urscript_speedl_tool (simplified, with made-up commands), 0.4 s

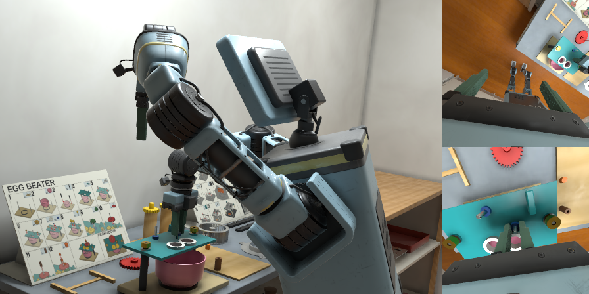R -78 560 1829, 0 100 1, 57 0 82, 18. L -140 212 1436, 0 100 0, 26 0 97, 110. Base. Camera 1544, 1 16 99, 100 -9 0

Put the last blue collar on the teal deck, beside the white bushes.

right: speedl(in_tool([0.000, 0.000, 0.024, 0.00, 0.00, 0.00]), a=5)
right: rq_move(254)
left: speedl(in_tool([0.000, 0.000, 0.000, 0.00, 0.00, 0.00]), a=5)
left: rq_move(0)
set_base([0.000, 0.000, 0.000])
